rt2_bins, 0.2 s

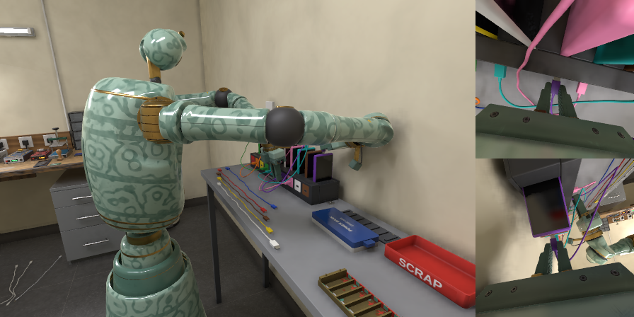R 618 -237 195, -1 92 -39, -100 0 1, 11. L 519 -77 52, 19 -1 -98, 0 -100 1, 15. Base. Camera 35 -956 406, 33 91 -26, 93 -35 -4

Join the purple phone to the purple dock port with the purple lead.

0 128 128 126 128 128 128 254 130 128 128 128 128 128 255 128 128 128
